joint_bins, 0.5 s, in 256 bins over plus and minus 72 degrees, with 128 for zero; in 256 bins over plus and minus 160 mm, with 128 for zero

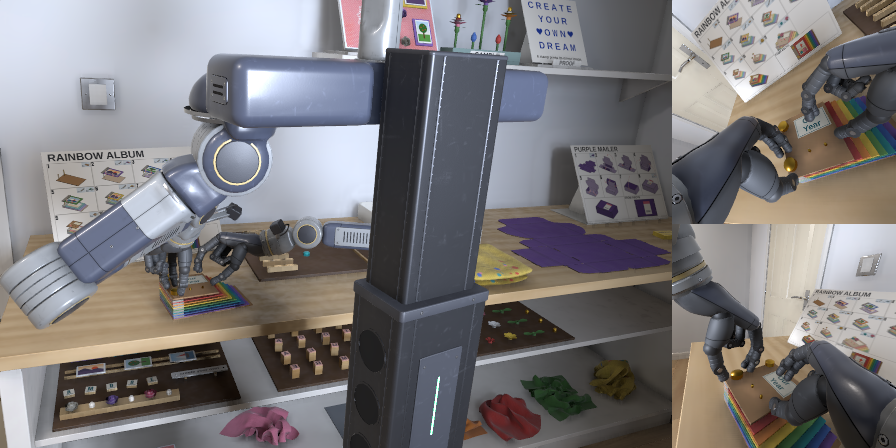R joints 44 31 -98 95 41 -20 23, 421 123 70, 1 68 -73, 78 45 43, 31, tips 16 24 124, 24 70 125, 7 71 126, -10 40 66, -22 39 59. L joints 77 53 -113 128 15 -80 66, 388 204 70, 0 0 -100, -99 -16 0, 30, tips 15 -24 124, 24 -69 126, 6 -69 125, -10 -40 66, -21 -39 60. Torso joints 582. Base. Camera -657 515 556, 79 -53 -30, -54 -84 6

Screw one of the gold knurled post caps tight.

128 128 128 128 128 128 128 111 128 128 128 128 128 128 128 128 128 128 128 128 128 128 128 107 107 140 120 107 89 159 79 128 128 128 128 128 128 128 128 128 128 128 128 128 128 128 128 128 128 128
